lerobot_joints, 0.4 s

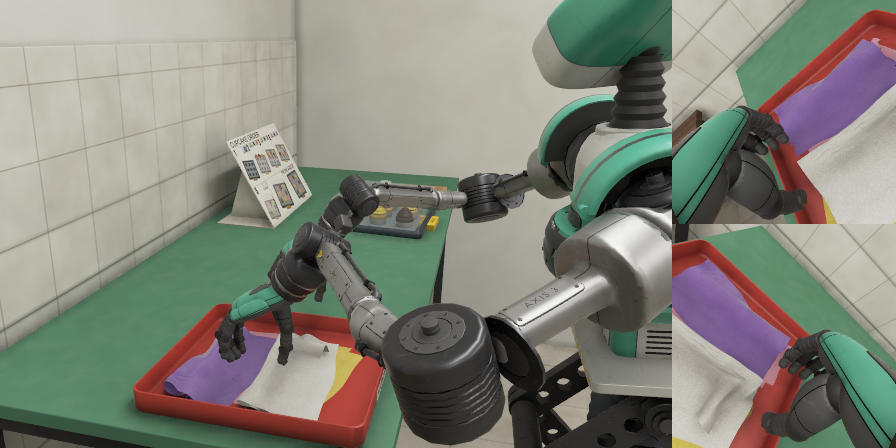R joints 51 43 -54 107 36 -74 46, 540 -137 111, 1 2 -100, 99 12 1, 56, tips 15 12 125, 21 82 126, 4 83 125, -12 83 122, -28 86 110. L joints 69 41 -75 106 39 -71 60, 538 89 111, 1 -2 -100, -99 11 -1, 58, tips 15 -11 124, 21 -83 126, 4 -83 125, -13 -84 121, -27 -85 110. Torso joints 280. Base. Camera 245 872 585, 21 -93 -30, -97 -23 2
{"right_j1.pos": 51.4, "right_j2.pos": 43.3, "right_j3.pos": -53.7, "right_j4.pos": 107.4, "right_j5.pos": 36.0, "right_j6.pos": -73.7, "right_j7.pos": 45.7, "right_grip.pos": 58, "right_thumb_x.pos": 14.9, "right_thumb_y.pos": 11.9, "right_thumb_z.pos": 124.7, "right_index_x.pos": 20.8, "right_index_y.pos": 82.3, "right_index_z.pos": 125.8, "right_middle_x.pos": 4.3, "right_middle_y.pos": 82.6, "right_middle_z.pos": 125.4, "right_ring_x.pos": -12.4, "right_ring_y.pos": 83.1, "right_ring_z.pos": 121.9, "right_little_x.pos": -27.8, "right_little_y.pos": 86.5, "right_little_z.pos": 109.6, "left_j1.pos": 68.6, "left_j2.pos": 41.4, "left_j3.pos": -74.8, "left_j4.pos": 105.8, "left_j5.pos": 39.1, "left_j6.pos": -71.1, "left_j7.pos": 59.8, "left_grip.pos": 60, "left_thumb_x.pos": 15.0, "left_thumb_y.pos": -10.8, "left_thumb_z.pos": 124.2, "left_index_x.pos": 20.8, "left_index_y.pos": -83.3, "left_index_z.pos": 125.6, "left_middle_x.pos": 3.9, "left_middle_y.pos": -83.4, "left_middle_z.pos": 125.2, "left_ring_x.pos": -13.0, "left_ring_y.pos": -83.9, "left_ring_z.pos": 121.4, "left_little_x.pos": -27.2, "left_little_y.pos": -84.6, "left_little_z.pos": 109.9, "t1.pos": 279.6, "forward.pos": 0.0, "left.pos": 0.0, "turn_left.pos": 0.0}

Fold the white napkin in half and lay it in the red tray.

{"right_j1.pos": 51.3, "right_j2.pos": 54.5, "right_j3.pos": -49.0, "right_j4.pos": 120.1, "right_j5.pos": 43.9, "right_j6.pos": -77.8, "right_j7.pos": 47.3, "right_grip.pos": 65, "right_thumb_x.pos": 14.9, "right_thumb_y.pos": 9.1, "right_thumb_z.pos": 124.6, "right_index_x.pos": 20.7, "right_index_y.pos": 85.8, "right_index_z.pos": 125.8, "right_middle_x.pos": 4.4, "right_middle_y.pos": 85.5, "right_middle_z.pos": 125.4, "right_ring_x.pos": -12.4, "right_ring_y.pos": 86.1, "right_ring_z.pos": 121.9, "right_little_x.pos": -27.5, "right_little_y.pos": 88.3, "right_little_z.pos": 109.5, "left_j1.pos": 71.5, "left_j2.pos": 51.6, "left_j3.pos": -72.0, "left_j4.pos": 118.1, "left_j5.pos": 45.6, "left_j6.pos": -75.0, "left_j7.pos": 59.5, "left_grip.pos": 64, "left_thumb_x.pos": 15.1, "left_thumb_y.pos": -8.2, "left_thumb_z.pos": 124.1, "left_index_x.pos": 20.7, "left_index_y.pos": -85.3, "left_index_z.pos": 125.5, "left_middle_x.pos": 3.9, "left_middle_y.pos": -85.2, "left_middle_z.pos": 125.2, "left_ring_x.pos": -12.9, "left_ring_y.pos": -85.9, "left_ring_z.pos": 121.3, "left_little_x.pos": -27.2, "left_little_y.pos": -87.6, "left_little_z.pos": 108.9, "t1.pos": 279.2, "forward.pos": 0.0, "left.pos": -0.2, "turn_left.pos": 0.0}
